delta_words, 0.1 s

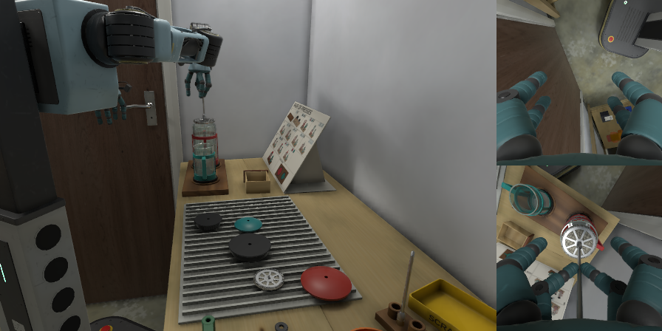R -193 120 1244, -7 100 -5, -64 0 77, 78, tips 19 -47 131, 19 47 131, -19 8 128, -19 -8 128. L -513 202 1179, 0 100 0, -17 0 -99, 80, tips 19 48 131, 19 -48 131, -19 -48 131, -19 48 131. Base. Camera 1201, 0 32 95, 100 1 0

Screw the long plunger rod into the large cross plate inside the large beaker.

R left 1 down 2 near 1 open 1t500501500i500500500m500486493r500513493 L right 0 tipaway 0 open 1t500500500i500500500m500500500r500500500 B500500500
